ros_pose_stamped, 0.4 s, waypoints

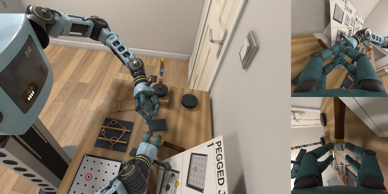R 496 -68 53, 32 81 -50, -19 -46 -87, 24, tips 18 -20 130, 19 20 130, -19 20 130, -19 -21 130. L 482 -2 134, 26 -94 -24, -82 -34 45, 0, tips 18 6 130, 19 -7 130, -19 -6 130, -19 8 130. Base. Camera 457 -400 699, 1 65 -76, 100 0 1
right_pose: {position: {x: 0.4956, y: -0.0679, z: 0.0527}, orientation: {x: -0.850, y: 0.166, z: -0.092, w: 0.492}}
right_gripper: {position: 0.0244}
right_thumb: {thumb_x: 0.0184, thumb_y: -0.0204, thumb_z: 0.1303}
right_index: {index_x: 0.0186, index_y: 0.0202, index_z: 0.1304}
right_middle: {middle_x: -0.0186, middle_y: 0.0197, middle_z: 0.1302}
right_ring: {ring_x: -0.0186, ring_y: -0.0208, ring_z: 0.1304}
left_pose: {position: {x: 0.4825, y: -0.0019, z: 0.1342}, orientation: {x: 0.723, y: -0.314, z: 0.386, w: 0.479}}
left_gripper: {position: 0.0000}
left_thumb: {thumb_x: 0.0185, thumb_y: 0.0064, thumb_z: 0.1302}
left_index: {index_x: 0.0186, index_y: -0.0066, index_z: 0.1304}
left_middle: {middle_x: -0.0186, middle_y: -0.0055, middle_z: 0.1301}
left_ring: {ring_x: -0.0186, ring_y: 0.0078, ring_z: 0.1302}
base: {forward: 0.0000, left: 0.0000, turn_left: 0.000}

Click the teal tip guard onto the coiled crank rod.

right_pose: {position: {x: 0.4963, y: -0.0666, z: 0.0526}, orientation: {x: -0.849, y: 0.164, z: -0.094, w: 0.494}}
right_gripper: {position: 0.0103}
right_thumb: {thumb_x: 0.0192, thumb_y: 0.0067, thumb_z: 0.1172}
right_index: {index_x: 0.0196, index_y: -0.0206, index_z: 0.1055}
right_middle: {middle_x: -0.0176, middle_y: -0.0203, middle_z: 0.1062}
right_ring: {ring_x: -0.0176, ring_y: 0.0216, ring_z: 0.1024}
left_pose: {position: {x: 0.4826, y: -0.0019, z: 0.1341}, orientation: {x: 0.719, y: -0.315, z: 0.390, w: 0.481}}
left_gripper: {position: 0.0182}
left_thumb: {thumb_x: 0.0185, thumb_y: 0.0190, thumb_z: 0.1314}
left_index: {index_x: 0.0186, index_y: -0.0184, index_z: 0.1315}
left_middle: {middle_x: -0.0186, middle_y: -0.0195, middle_z: 0.1312}
left_ring: {ring_x: -0.0186, ring_y: 0.0196, ring_z: 0.1312}
base: {forward: 0.0002, left: -0.0001, turn_left: 0.000}
